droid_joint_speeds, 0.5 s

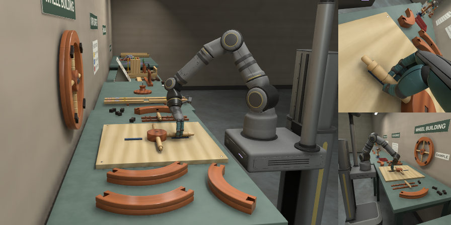R joints 54 28 30 111 22 63 -129, 384 -74 39, 1 0 -100, -1 100 0, 14, tips 13 25 104, 18 51 105, 3 52 105. Torso joints 524. Base. Camera 600 1163 463, -13 -96 -26, -99 13 1

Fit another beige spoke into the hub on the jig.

[0.00, 0.00, 0.00, 0.00, 0.00, 0.00, 0.00, 0.75, -0.001, -0.026, 0.006, 0.001, 0.019, 0.005, 0.000, 0.013, 0.003, 0.000, 0.000, 0.000, 0.000]
